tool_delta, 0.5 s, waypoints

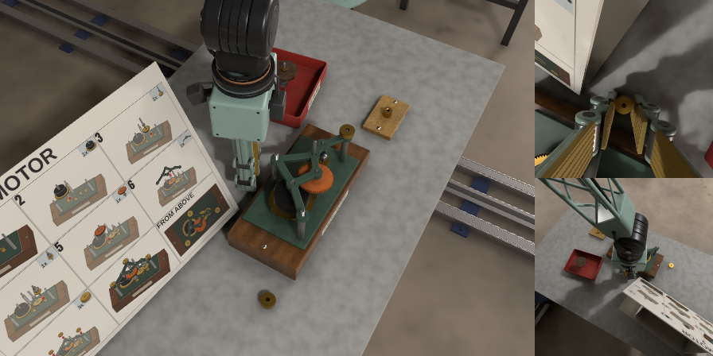R -32 807 587, 0 100 0, 16 0 99, 23. Camera 834, 0 81 58, 100 0 0

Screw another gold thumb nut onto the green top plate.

R500501419500500481494
